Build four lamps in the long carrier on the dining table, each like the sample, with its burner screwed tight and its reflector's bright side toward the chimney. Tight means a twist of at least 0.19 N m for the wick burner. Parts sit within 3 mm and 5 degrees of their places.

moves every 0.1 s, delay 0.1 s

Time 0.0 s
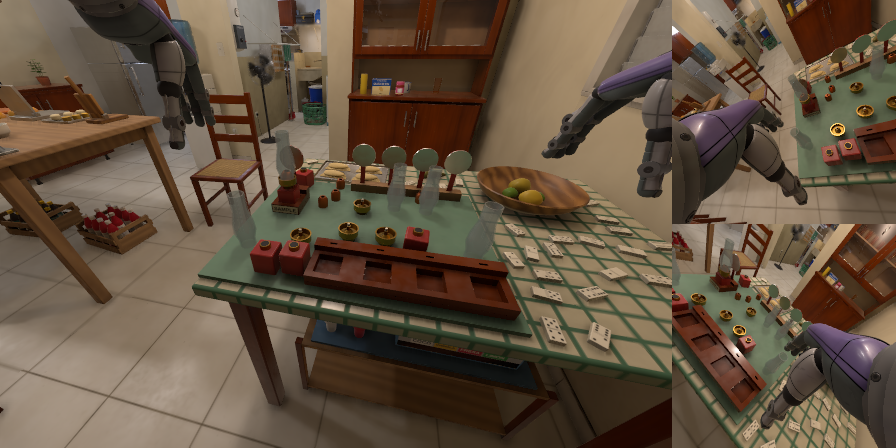C535 R580529325500600500486500599096t515488623i521606624m504606625r487607622e622506241 L452522339500600500514500401096t515512623i521394624m504394625r487393622e405509271 E492535

hold
R500497500 L500497500e501504503
R500490499e500491499 L500490499e504505508
R500482499e500483498 L500481499e507502510
R500476499501500500500e499476498 L500475499501500500500e510497511
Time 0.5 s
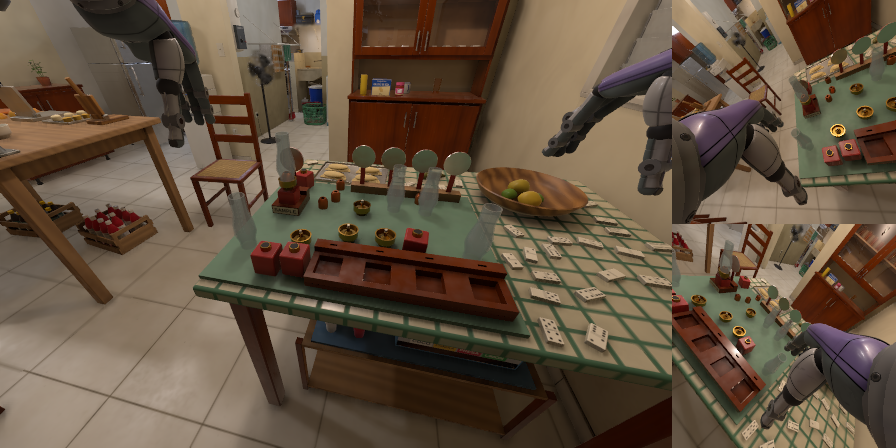C535 R580529325500600500486500599096t515488623i521606624m504606625r487607622e622506241 L452521340500600500514500401096t515512623i521394624m504394625r487393622e406511272 E492535

R500471500e497472497 L500472500e512493510
R500474500e497474498 L500475500e511491508
R500480500e499478499 L500480500e509491506
R500480501e499477499 L500479500e510490506
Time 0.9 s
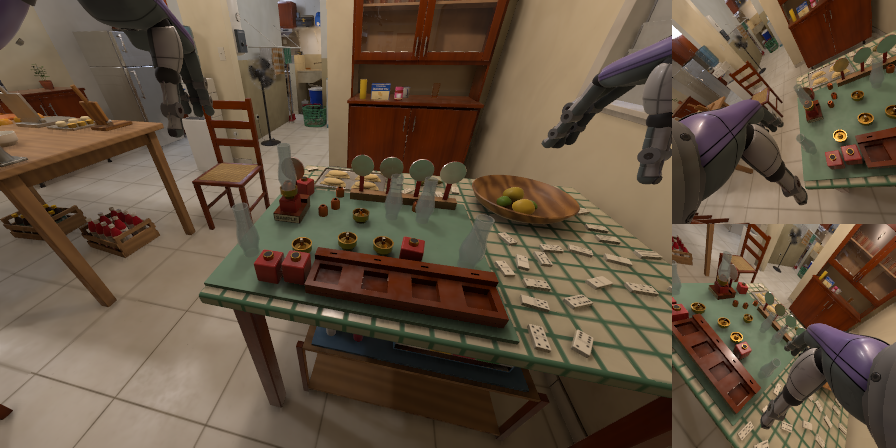C535 R580527327500600501486499599096t515488623i521606624m504606625r487607622e621504242 L451519341500600501514501401096t515512623i521394624m504394625r487393622e410518278 E492535

R500479501e499476499 L501479501e511490506
R500485501499500500500e500479500 L500486501499500500500e509494505
Re501489501 L500496501e508502505
Le504505503
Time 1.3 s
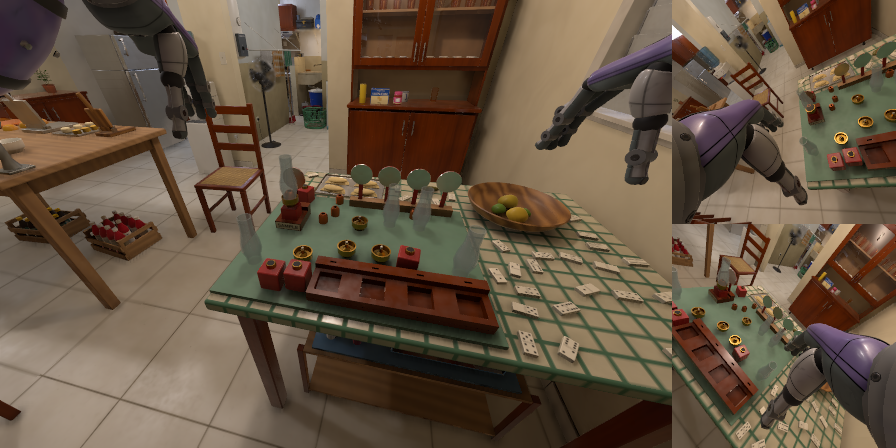C535 R580528329500600500486500599096t515488623i521606624m504606625r487607622e620504244 L451521344501600500514500401096t515512623i521394624m504394625r487393622e413524283 E492535

hold
hold
L500499500
hold
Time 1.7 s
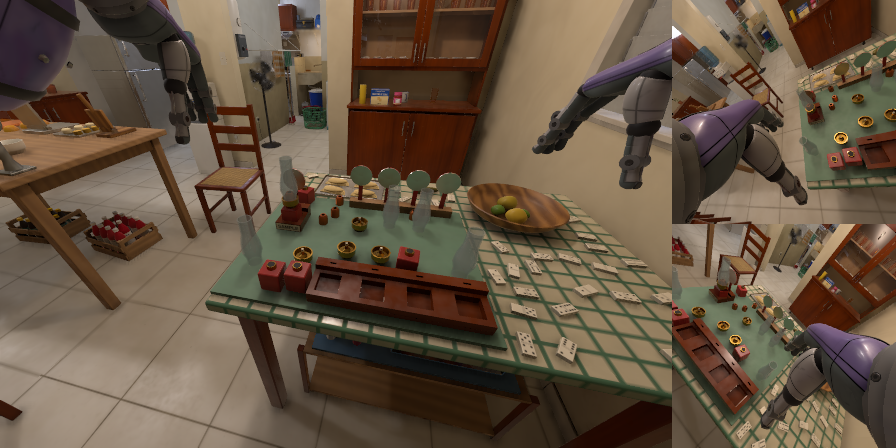C535 R580529329500600500486500599096t515488623i521606624m504606625r487607622e620504244 L451522344500600500514500401096t515512623i521394624m504394625r487393622e414526284 E492535

Lr500501500
Li501500500m501500500r500518501
Li502500500r501548490
Li502500500m502500500r502563461
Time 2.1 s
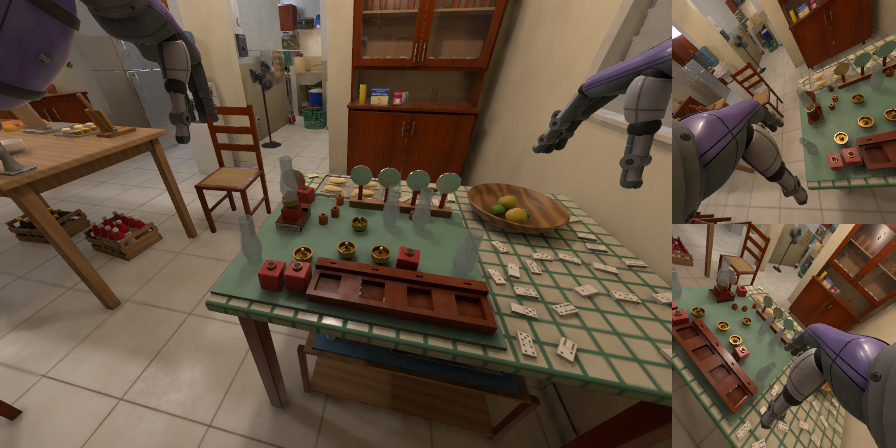C535 R580529329500600500486500599096t515488623i521606624m504606625r487607622e620504244 L451522344500600500514500401096t515512623i522395624m504394625r488404623e414525284 E492535

Lr502544449
Lr502518457
Lr501502483
Lr500501493
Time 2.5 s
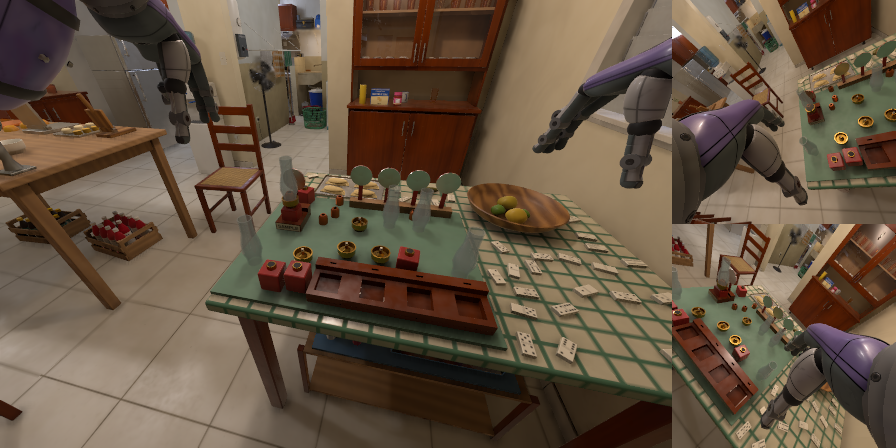C535 R580529329500600500486500599096t515488623i521606624m504606625r487607622e620504244 L451522344500600500514500401096t515512623i523394624m506394625r490460570e414525284 E492535

Lr500500497
Rr500499500
Ri501500500m501500500r500482501
Ri502500500r501452490
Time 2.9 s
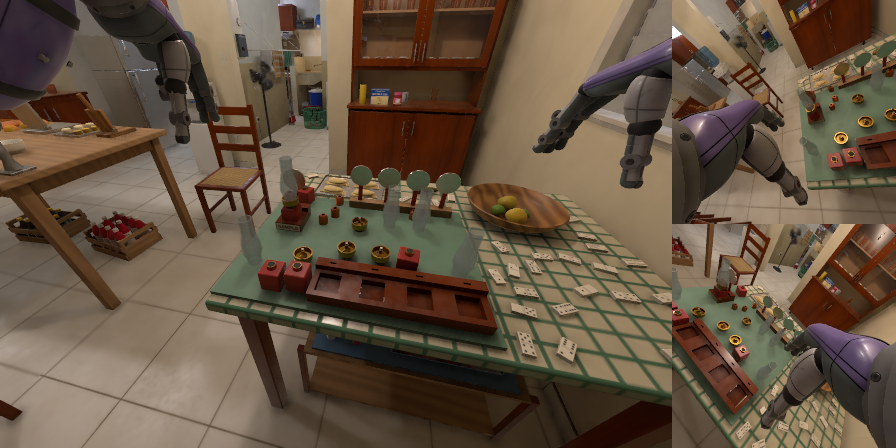C535 R580529329500600500486500599096t515488623i521606624m504606625r487606622e620504244 L451522344500600500514500401096t515512623i523394624m506394625r490460566e414525284 E492535

Rm502500500r502438461
Ri502500500r502456449
Rr502482461
Rr501498480
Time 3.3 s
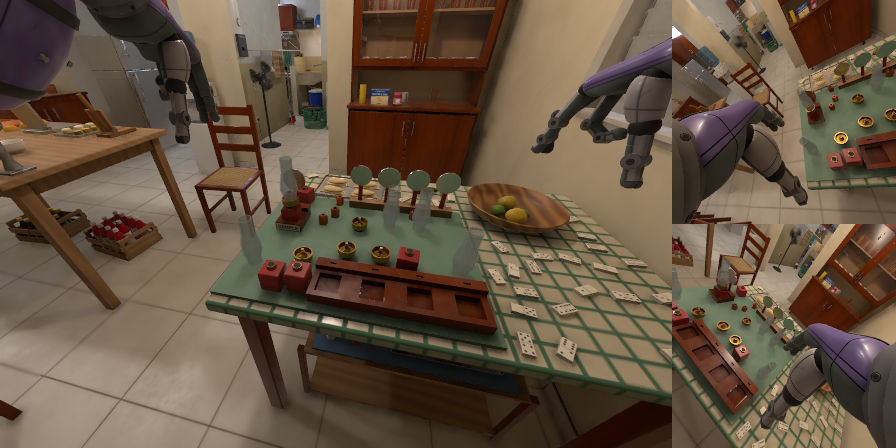C535 R580529329500600500486500599096t515488623i524605624m506606625r489541579e620504244 L451522344500600500514500401096t515512623i523394624m506394625r490460566e414525284 E492535

hold
Rr500500495
R501501500
R503505498499500501500
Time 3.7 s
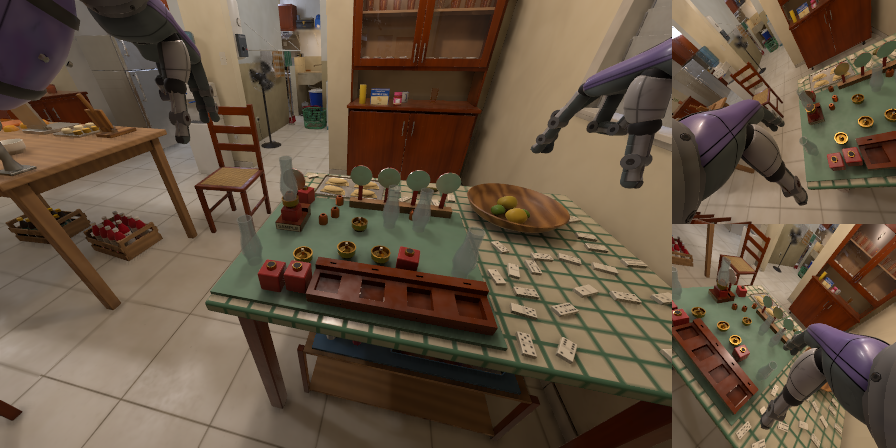C535 R580529329500600500486500599096t515488623i524605624m506606625r490540567e620504244 L451522344500600500514500401096t515512623i523394624m506394625r490460566e414525284 E492535

R505512496498501503500
R506519494498501504500e508521497
R504526493497500506500e510529498
R499531493496498507500e510535501
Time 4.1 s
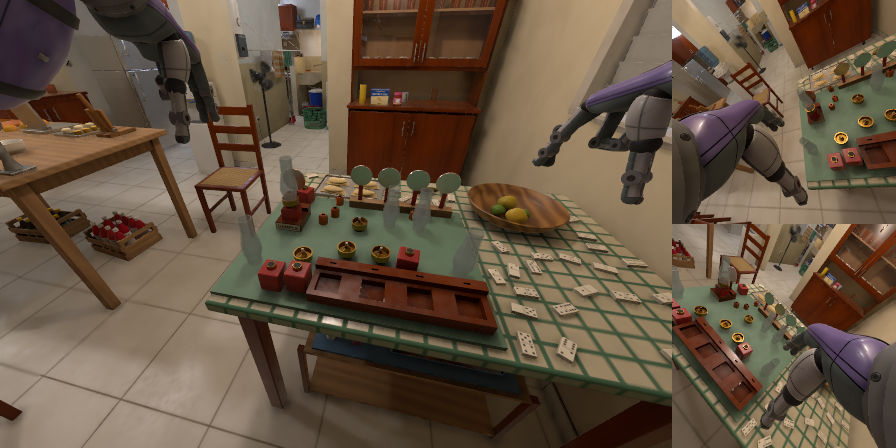C535 R582535327496600498487502599096t515488623i524605624m506606625r490540566e622509243 L451522344500600500514500401096t515512623i523394624m506394625r490460566e414525283 E492535

R492536493496496508500e508542506
R481540493495494508500e506549511
R468540494496491508500e502552518
R456537495496488507500
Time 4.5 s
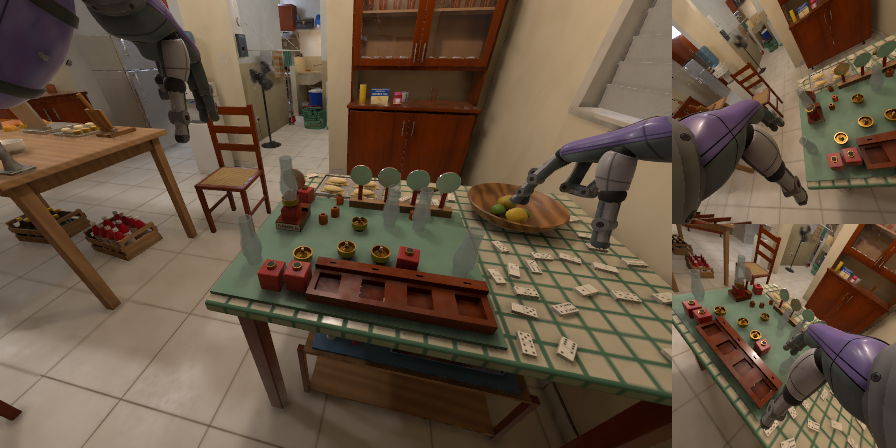C535 R576550324484598491480506598096t515488623i524605624m506606625r490540566e626527245 L451521344500600500514500401096t515512623i523394624m506394625r490460566e414525284 E492535

R444532495497484506500e488548535
R432524493499480505500e481544542
R427517489501478503500e474537546
R425509485503477501500e468529549
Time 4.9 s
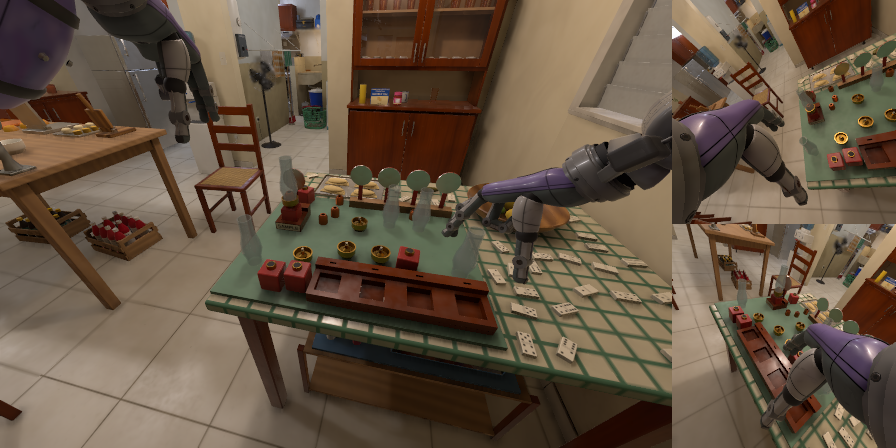C535 R551562321480597483456506590096t515488623i524605624m506606625r490540566e621547259 L451521344500600500514500401096t515512623i523394624m506394625r490460566e414525283 E492535

R426503482505477499500e465517549
R428499477507476497500e461509549
R436496475509477496500e461503544
R447496474509480496500e464498536
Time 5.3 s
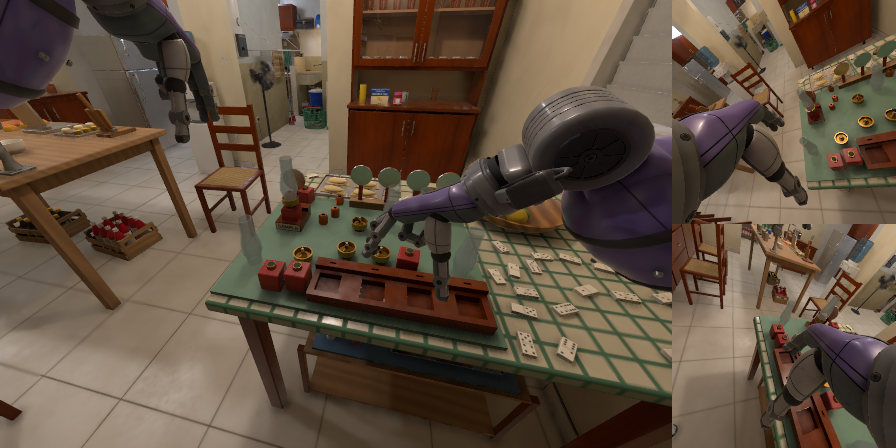C535 R521563313489598486429502570096t515488623i524605624m506606625r490540566e607555280 L451521344500600500514500401096t515512623i523394624m506394625r490460566e415525283 E492535

R457496475508482495500e466493531
R465496477508485495500e470491525
R474498481507488496500e476492518
R483499486505492498500e485494511
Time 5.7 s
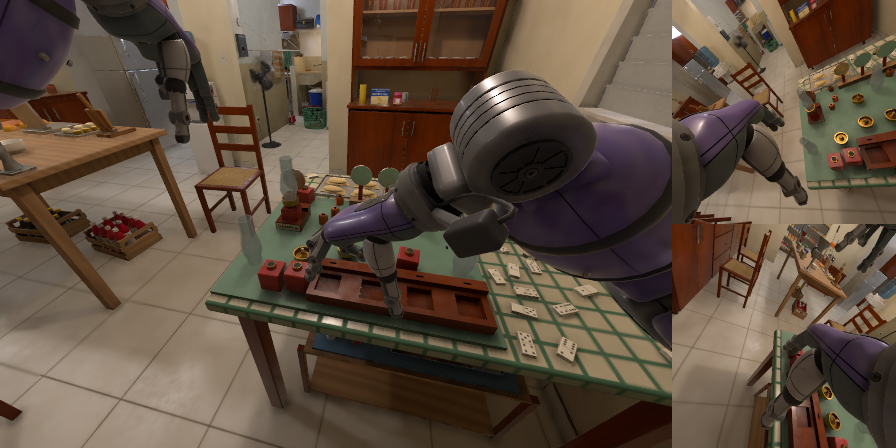C535 R504562303498600497414500551096t515488623i524605624m506606625r490540566e592553294 L451522344500600500514500401096t515512623i523394624m506394625r490460566e415525284 E492535

R491499493502496499500
hold
R500500500500499500500
hold
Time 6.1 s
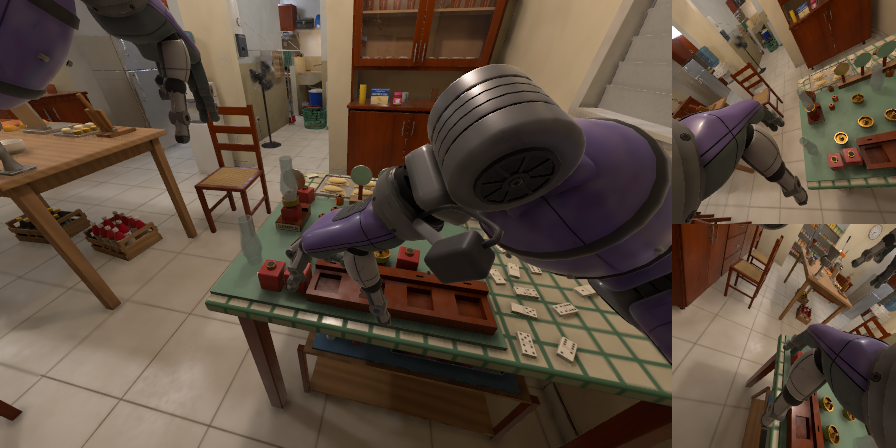C535 R501561300500600500411500546096t515488623i524605624m506606625r490540566e587551297 L451522344500600500514500401096t515512623i523394624m506394625r490460566e414525284 E492535

R500500500500500500500
R499500501500501500500t500503501i500495501m500497500 L499500500t500497501i501505501m500503500
R494503503500502500500t500505501m500495500 L497502501500502501500t500495501m500505500
R488507506500504500500m500495500 L494506503499505502500m500505500e492500495
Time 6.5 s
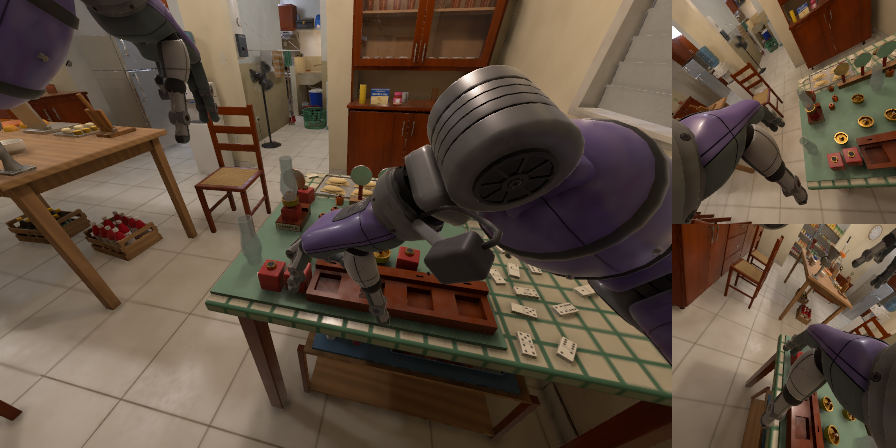C535 R501562301500600500411500546096t515489623i524602625m506605625r490540566e587551297 L451522344500600500514500401096t515511623i524398625m506395625r490460566e414525284 E492535

R478513509500507500500t500506502i500496501 L489511505498510503500t500494502i500504501e486500491
R469518511500510500500t500501500i500499500m500498500 L484514507498515504500t500499500i500501500e484501489
R462523511500514500500i500501500 L479519509498519505500e482503488
R459528508501516500500 L475524511499523506500
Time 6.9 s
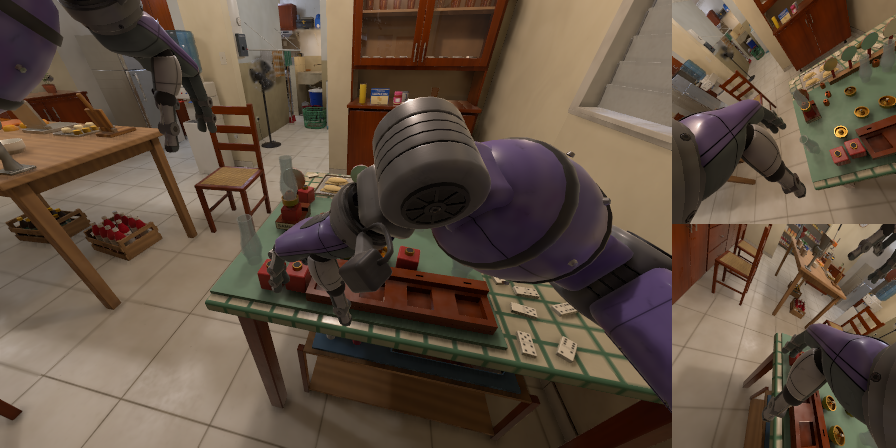C535 R492566304500600499416501554090t515494625i524598626m506601625r490540566e579553300 L447525346496600498500498400090t515506625i524401626m506399625r490460566e410525281 E492535

R460534500500517500500i500501500 L470530512499526507500i500499500
R463532492501518501500 L468528513500529508500
R469534481501519501500 L467532513500530509500
R475532473501519500500e460517497 L468531512501529509500
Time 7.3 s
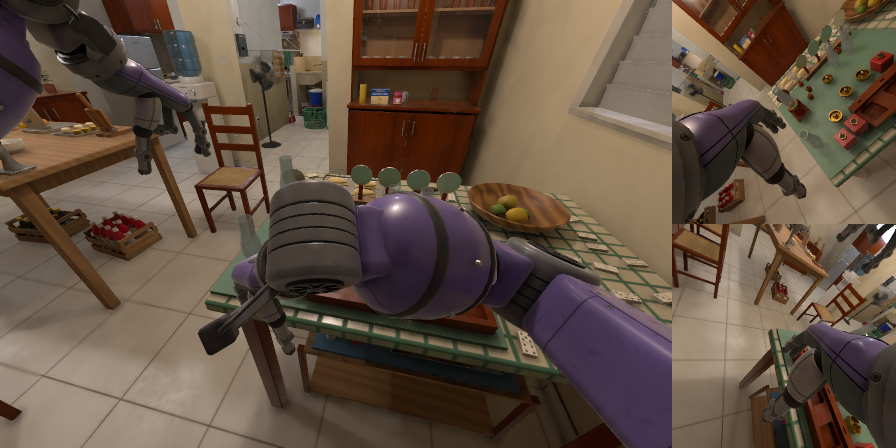C535 R475580303500600500433500575092t515493624i524601626m506600625r490540566e561560303 L433538351484599501460494409092t515507624i524400625m506399625r490460566e404530276 E492535

R481532464500519500500e462506499 L468529511502528509500
R487529460500517500500e465495501 L472525510503525508500
R493526461500514500500e467491501 L477522508503520506500
R497520466500511500500e470491500 L483516506503516504500
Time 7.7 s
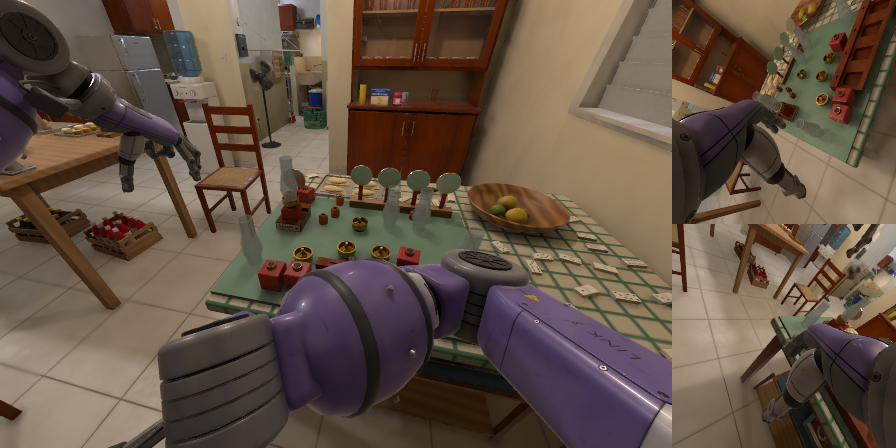C535 R467594289500600500455500589092t515493624i524600626m506600625r490540566e545563303 L420550356474596511430490430092t515507624i524400626m506399625r490460566e401536274 E492535

R500514473500508500500e477491500 L489511504502511503500
R500508483500505500500e485492501 L493507503501507502500
R500504492e493494501
hold
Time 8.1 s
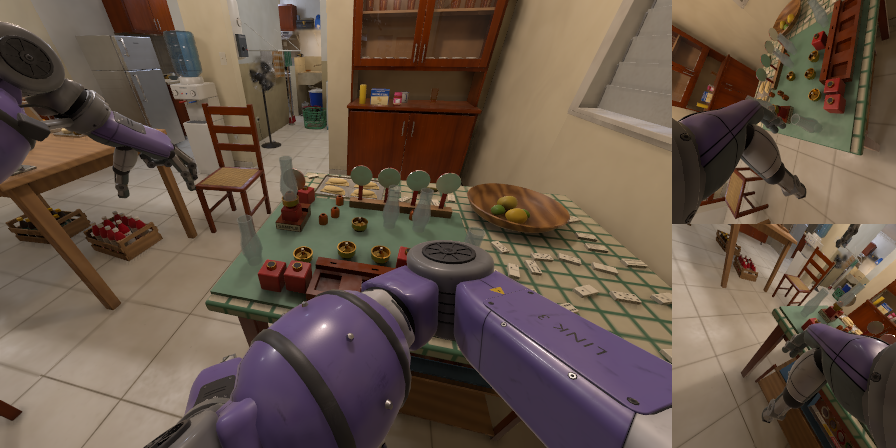C535 R467599279500600501464499593092t515493624i524600626m506600625r490540566e535559303 L415554358473595518420489441092t515507624i524400626m506399625r490460566e400537273 E492535

R500500500499500500500
hold
hold
B504503495
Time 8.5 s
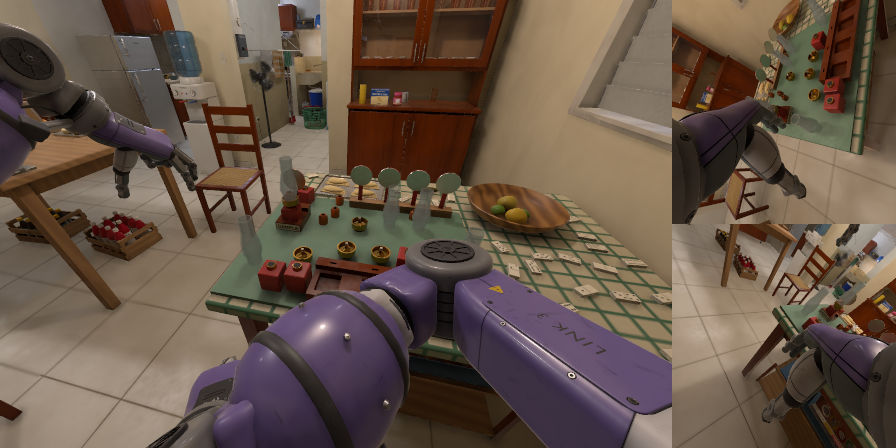C535 R467599279500600500465500593092t515493624i524600626m506600625r490540566e534559303 L415554358473595518420489440092t515507624i524400626m506399625r490460566e400537273 E492535

B511508486
B520514477
B528519468
B535524460
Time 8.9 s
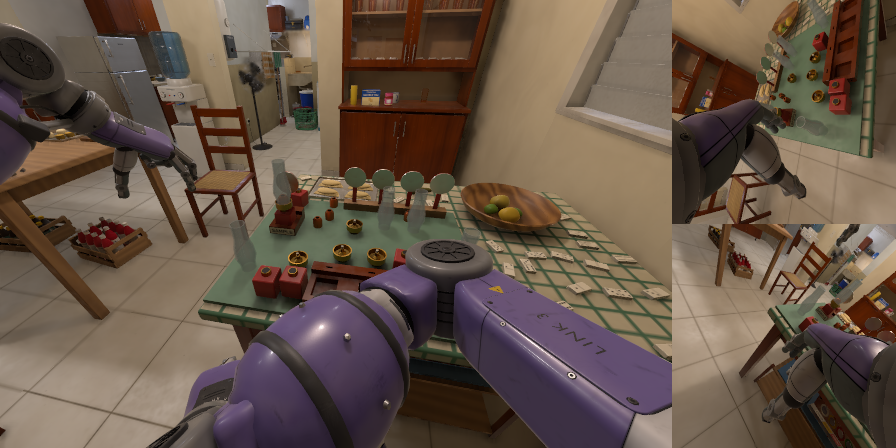C535 R467599279500600500464500593092t515493624i524600626m506600625r490540566e534559302 L415554358473595518421489440092t515507624i524400626m506399625r490460566e400538271 E492535

B540527453
L500500500 B545530447
B548532443
R500500501 B552534440
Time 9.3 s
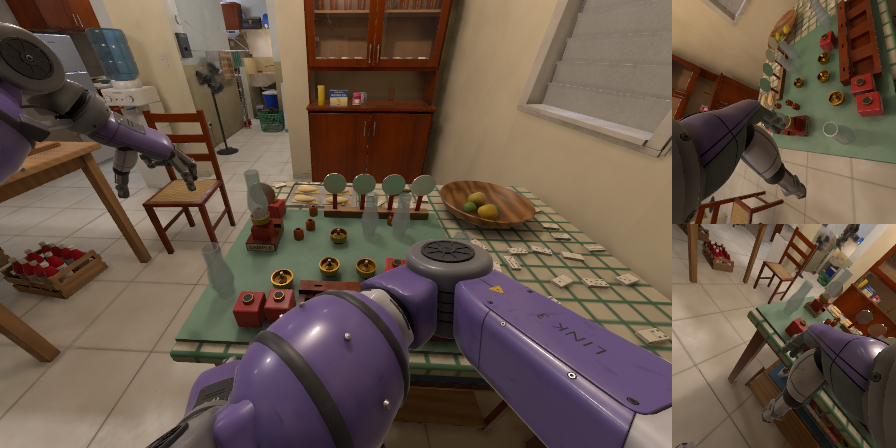C535 R467599279500600500464500593092t515493624i524600626m506600625r490540566e534559302 L415554358473595518421489440092t515507624i524400626m506399625r490460566e401537269 E492535

B553535438
B554535437
B553534439
B551533441
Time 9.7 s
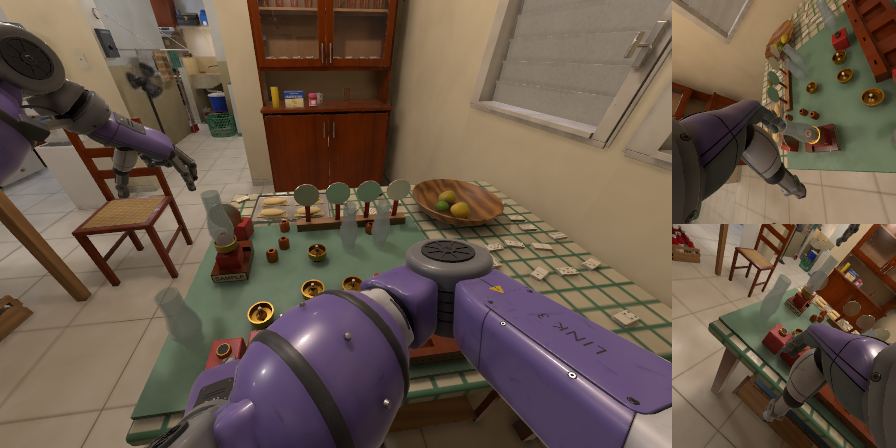C535 R467599279500600500464500593092t515493624i524600626m506600625r490540566e535559301 L415554358473595517420489440092t515507624i524400626m506399625r490460566e401537268 E492535

B546530446
B540527452
B535523458
B529519466
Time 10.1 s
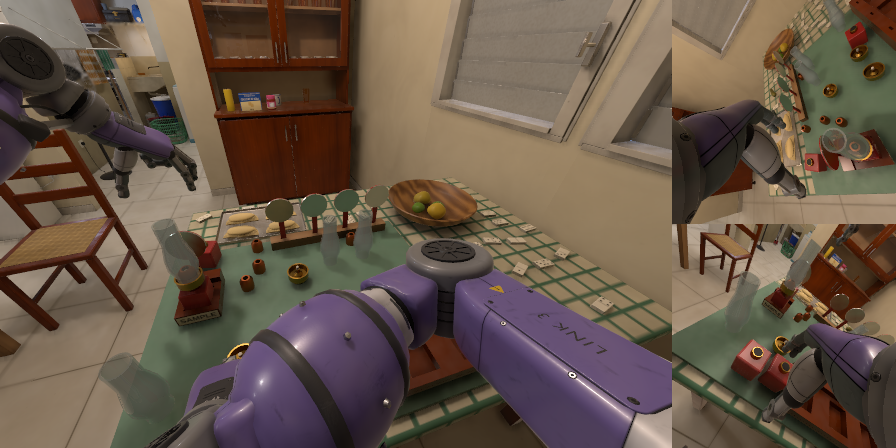C535 R467599279500600500464500593092t515493624i524600626m506600625r490540566e534559302 L415554358473595517420488440092t515507624i524400626m506399625r490460566e401537270 E492535

B522515475
B513510484
B506505492
hold
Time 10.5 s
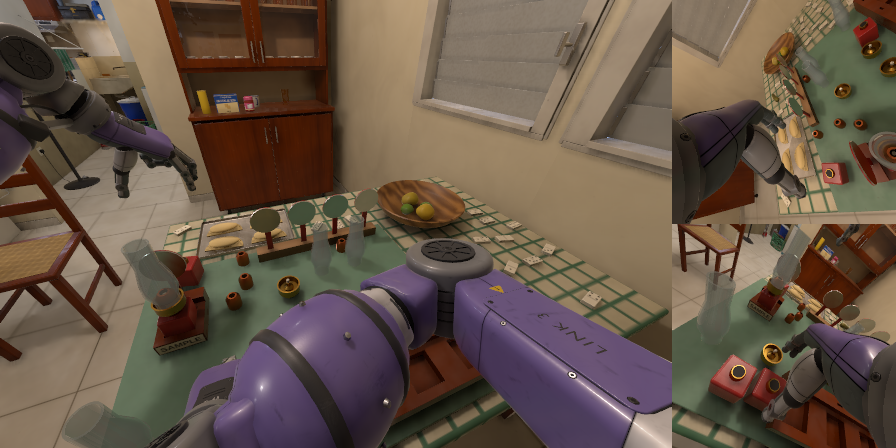C535 R467599279500600499464500593092t515493624i524600626m506600625r490540566e535559302 L415554358473595517420488440092t515507624i524400626m506399625r490460566e401537272 E492535

hold
hold
hold
R500501500t500503500i500498500m500498500e500497501 L498506501500502500500
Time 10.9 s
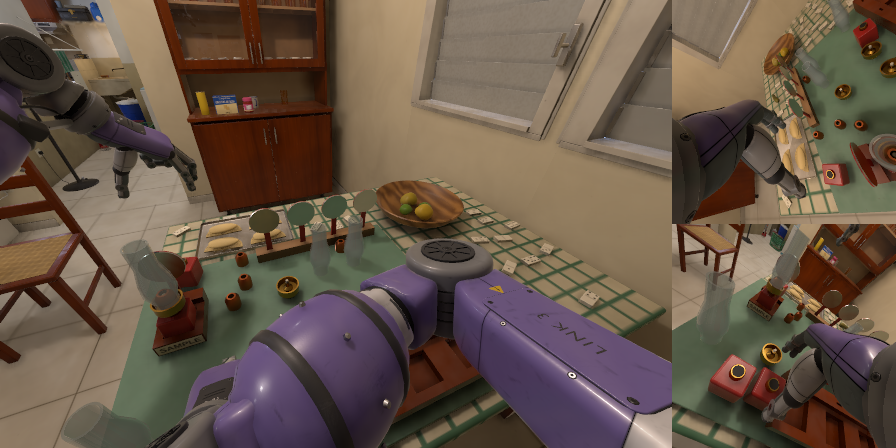C535 R467599279500600500464500593092t515493624i524600626m506600625r490540566e534559303 L415554358473595518420489440092t515507624i524400626m506399625r490460566e400537273 E492535

R501502500t500506500i500496500m500495500e500493502 L496514502501504501500
R503504501500501500500i500496500e501492503 L493527503502507502500
R503505501500502500500t500504500i500496500m500495500e501493502 L489538505502510503500
R502507500i500496500e500494502 L485551507502513503500
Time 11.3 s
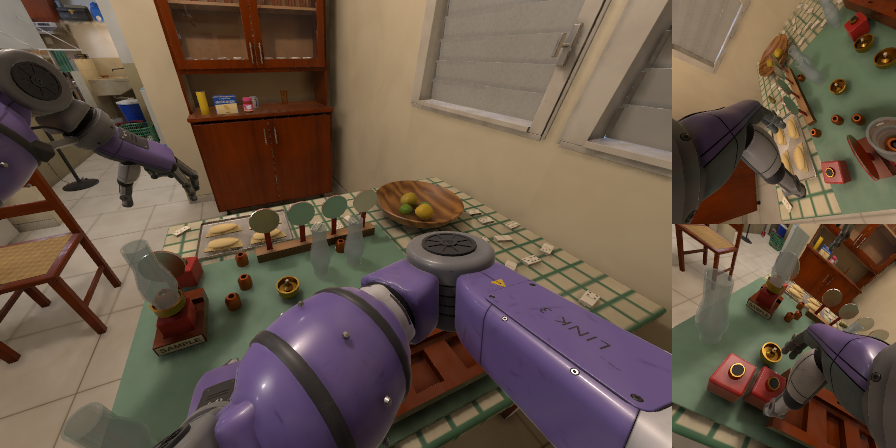C535 R468600279500600500465500594082t515499624i524596626m506596625r490540566e534557304 L413562359473594521416488446092t515507624i524400626m506399625r490460566e399540272 E492535

R501508500t500510501m500496500r500500499e499494501 L483559508503516503500
R501508501t500501500i500499500m500499500r500500501e500495501 L482564508504517504500
R500506501r500500501e499494501 L483561508505516504500
R500505500e499497501 L485555506504514503500
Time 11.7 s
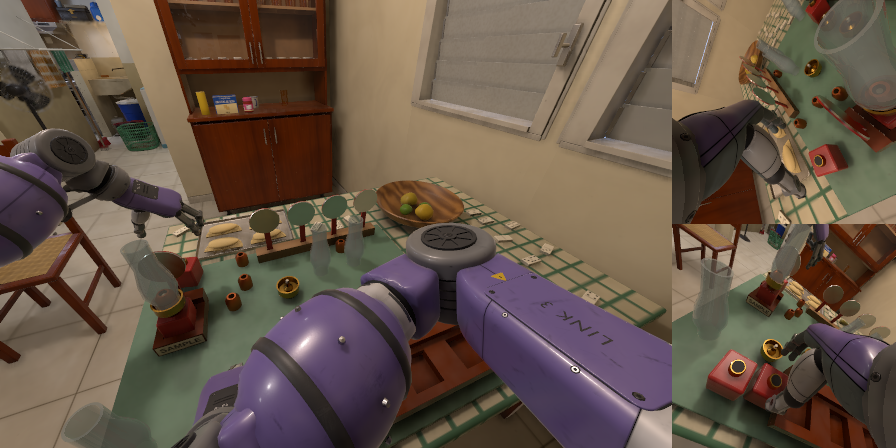C535 R468604279500600500466500594074t515504625i524593626m506592625r490540566e534555304 L406587363474591531407485466092t515507624i524400626m506399625r490460566e400550271 E492535

R500504499e499500500 L488546505503512502500
L493531504502507501500
L498520502
L500509500
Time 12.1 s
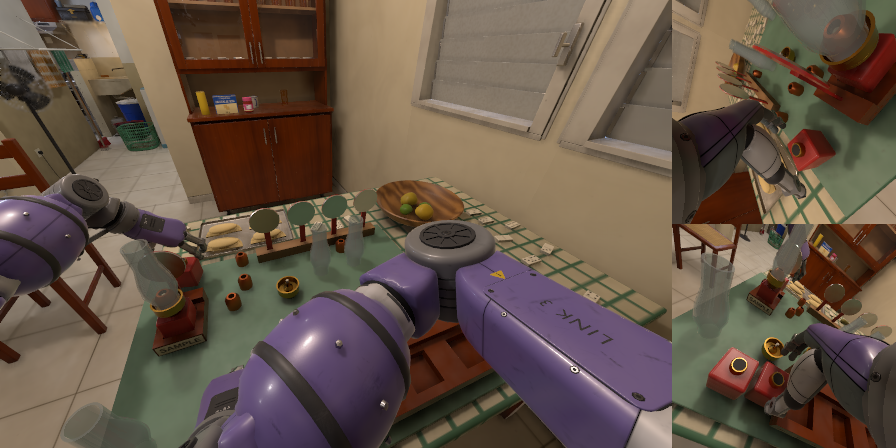C535 R468605279500600500466500594077t515501624i524593626m506593625r490540567e534554304 L402603365477590538404485478092t515507624i524400626m506399625r490460566e405555274 E492535

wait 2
L500500500
E501502
E507518
E517545
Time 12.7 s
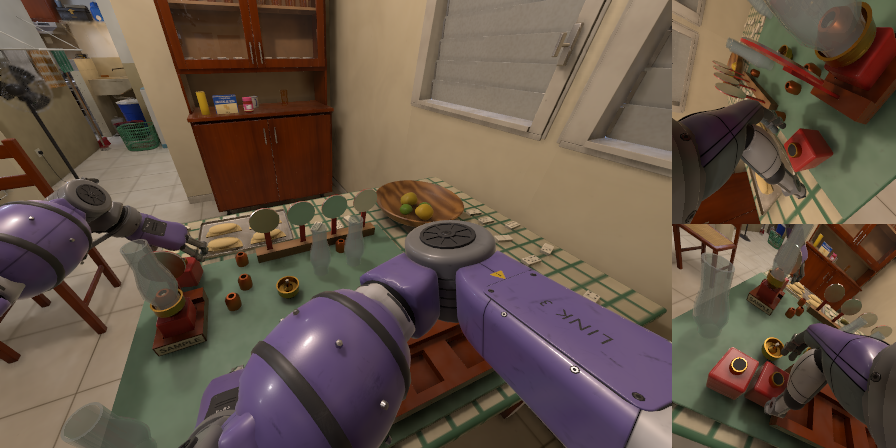C535 R468605279500600500466500594077t515501624i524593626m506593625r490540567e534554304 L402605365477590538404484478092t515507624i524400626m506399625r490460566e405556274 E492535

E526571
E529579
E523563
hold
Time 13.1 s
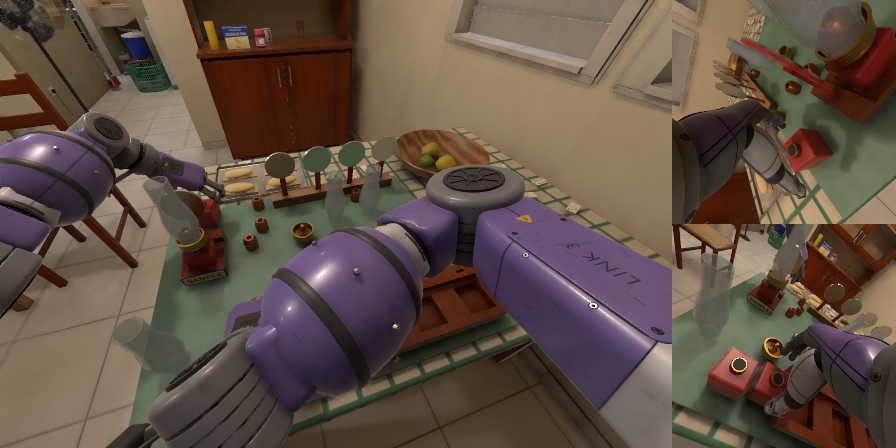C548 R472601283500600500474500597077t515501624i524593626m506593625r490540567e540549303 L414601375480590540402484486092t515507624i524400626m506399625r490460566e409552284 E497548

hold
hold
hold
hold
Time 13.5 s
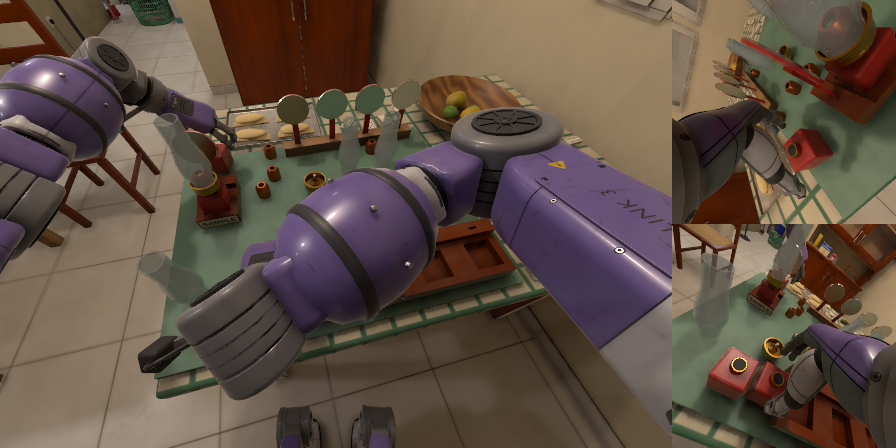C556 R475598286500600500479500598077t515501624i524593626m506593625r490540567e544547303 L421598380482590541402484491092t515507624i524400626m506399625r490460566e412550290 E500556

hold
R500501500t500501500i500501500m500499500 L500502500t500499500
R500507500t500506500i500496500m500495500 L500513500t500493500i500506500m500506500
R500515500i500496500 L500524500500501500500t500487500i500511500m500512500
R500519500t500505500m500495500 L501524500t500488500i500511500m500512500
R500520500t500505500i500496500m500495500 L501518501t499488500i500511500m500512500
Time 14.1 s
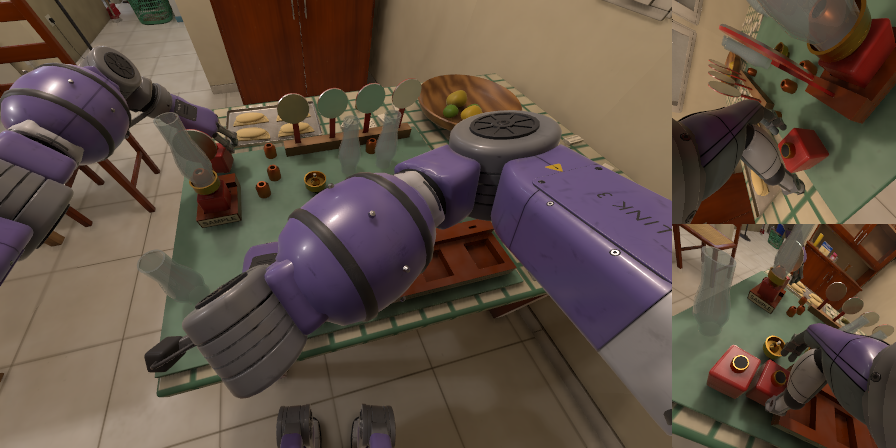C556 R475601286500600500479500598069t515505624i524590626m506589625r490540567e544549303 L420603380482590541402484492079t516500624i524406626m506405625r490460566e413551290 E500556

R500515500t500505500m500495500 L500509500t499487500i500511500m500512500
R500509500t500505500i500496500m500495500 Lt500488500i500511500m500512500
R500504500t500504500i500496500m500495500 L500500500t500499500i500499500m501500500
Rt500504500i500496500m500495500 Lt501494499i499501499m500501499r500500498
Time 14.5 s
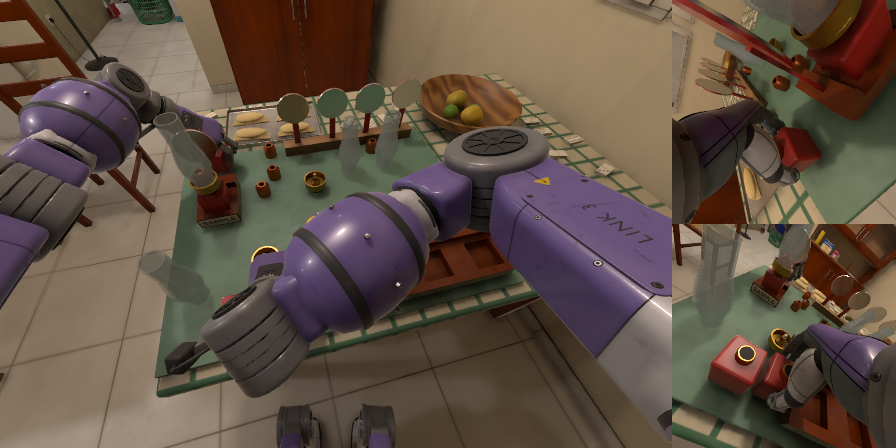C556 R475608286500600500479500598059t515511624i524586626m506583625r490540567e544552302 L421608380483590541402484492054t515487625i524418626m506419626r490460566e415553291 E500556

Rt500499500i500496500m500495500 Lt501486498i499504499m500504498r500500497
Ri500496500m501500500 L500499500t501483498i499507500m500507499r500500497
Ri500495500 L501493500t500485498i500507500m500507499r500500497
Ri500495500 L501486500t500483498i500511500m500510499r500500497
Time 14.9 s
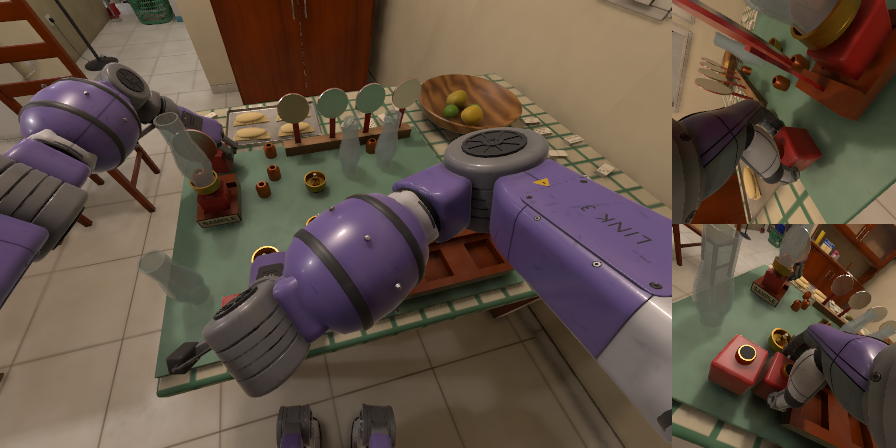C556 R475608286500600500479500598055t515511624i524581626m506580626r490540567e544552302 L421608380482590541402484492053t516485624i523418625m506418625r490460564e415553291 E500556

Ri500495500 L502475500t500484498i499511499m499511498r500500497
R500499500t500507500i500498500m500497500r500500499 L505466499501500500500r500500497
R500493500t500514499i499495499m499493499r500500497e499494502 L513455498
R501485501t501520498i499493499m499491498e500489503 L523450496501500499500t501482497i500509499m500509498r500499497
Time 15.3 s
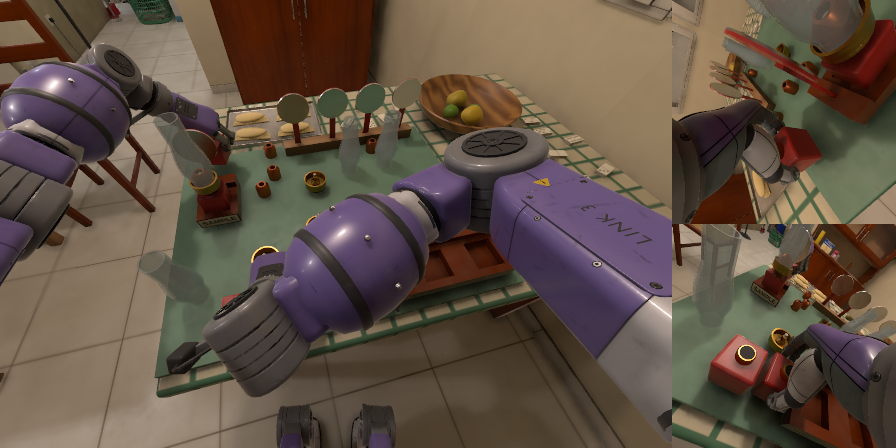C556 R475608286500600500479500598054t515510624i524578626m507580625r490540566e544552302 L422599380482589541402484492052t515486624i524419626m506419625r490460560e412551289 E500556

R502474504500499500500t501518498i499491499r500500497e503484504 L536452493501500498500
R504465509500496500500t501518498i499490499m500491498r500500497e509478505 L545460489501500498500
R510460521501491499500r500500497e526469507 L550473485502500498500t500482497r500499499e494499496
R517458534502484499500r500500497e545462504 L552481481502500497500
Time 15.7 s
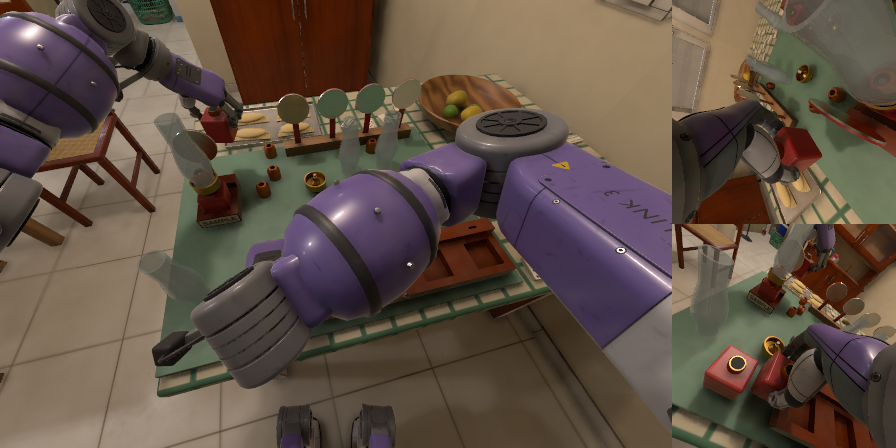C556 R476599288500600500476500597051t515513624i523578626m506579625r490540563e546546304 L435580378484589543401486491052t515486624i524419626m506419625r490459557e408547288 E500556

R525465544503478499500e565464497 L552490476502501497500
R532477547504474499500t501519497r500501497e575473487 L550496472502501497500r500499499
R538487545504472500500e578481477 L546501467502500497500
R542495540504471500500e574488469 L542504463502500497500
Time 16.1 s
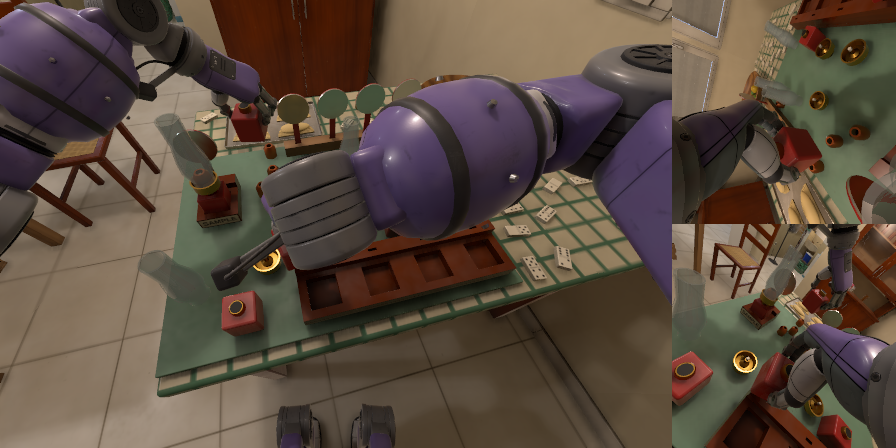C556 R485585305501600504450497586051t515512625i523578626m506579625r490541559e570533303 L457575369487588546401489491052t515486624i524419626m506419625r490458556e406550286 E500556

R546500533504471500500r500501498e567492463 L537506460503500497500
R548502526505471500500e557492461 L534507457503501497500
R548503518504473501500e549492461 L528509456502501497500
R546502511504475501500e537488465 L523508458
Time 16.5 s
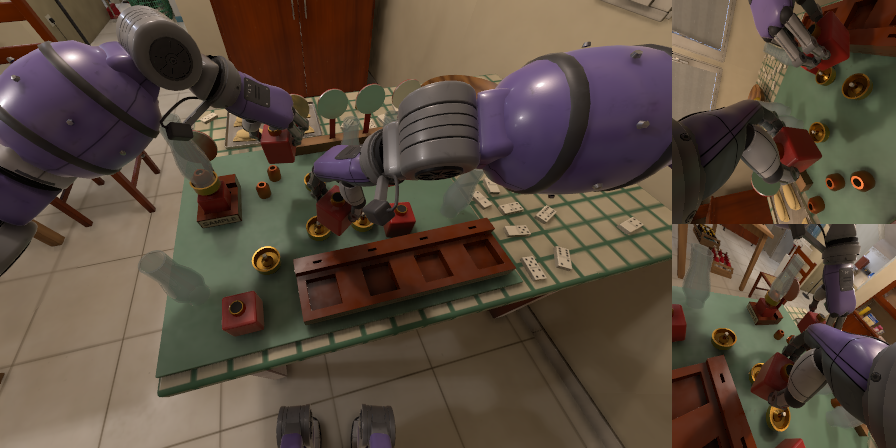C556 R501584318499600509422494563051t515513624i523578626m506579625r490542557e598528289 L471577355489586549401493491052t515486624i524419626m506419625r490457556e403555281 E500556

R547501506504477501500e532490465 L520507458501500498500
R547501502503478502500e526499467 L516507458502500498500
R548502498503478502500e525509466 L514508456502500498500
R546503494503479502500 L511510458501500498500
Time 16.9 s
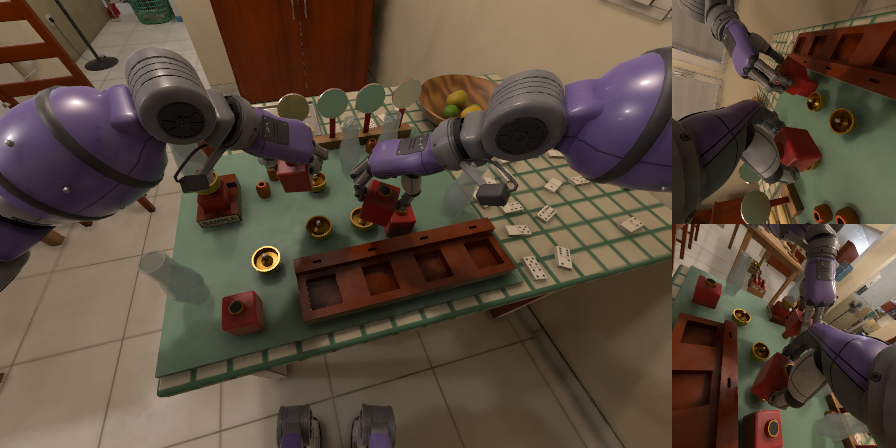C556 R523585323493599513405489529051t515513624i523578626m506579625r490542556e612525274 L482581335492585552400497491052t515486624i524419626m506419625r490457556e400559276 E500556

R541502492502481501500 L509509463
R531500492501485501500 L505508473501500499500
R520501493500490500500 L503508484
R509500496500495500500 L501505493
